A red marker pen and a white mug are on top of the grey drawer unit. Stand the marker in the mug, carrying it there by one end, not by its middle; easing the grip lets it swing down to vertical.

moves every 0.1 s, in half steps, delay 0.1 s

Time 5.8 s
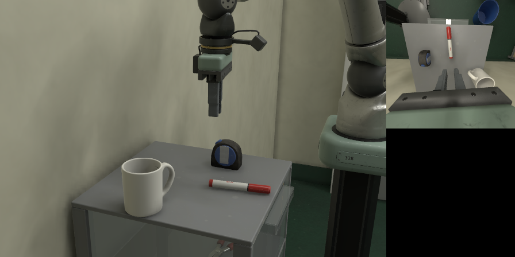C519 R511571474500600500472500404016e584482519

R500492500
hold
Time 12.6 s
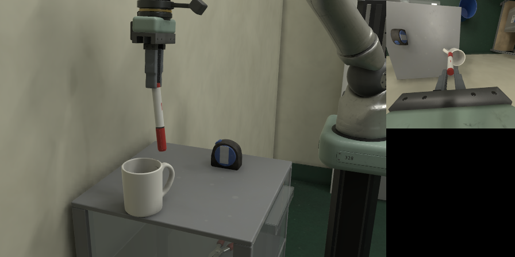C519 R478555460496599486471485405016e561499511

R476504491495500502500
hold
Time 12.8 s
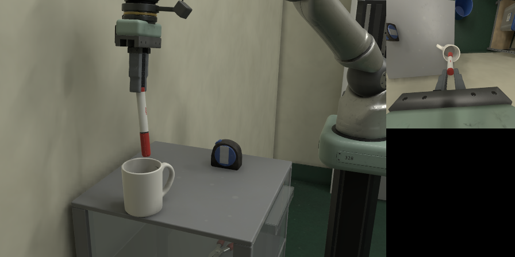C519 R472556458495598483471482406016e556505509

hold
hold
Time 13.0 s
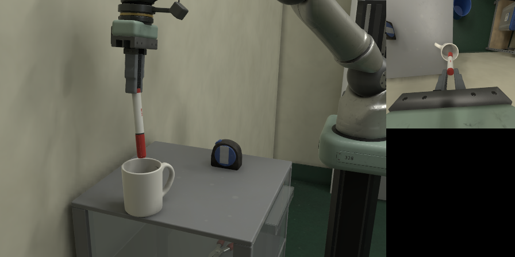C519 R471556457494598482471481406016e555506509

R501522498
R499546497
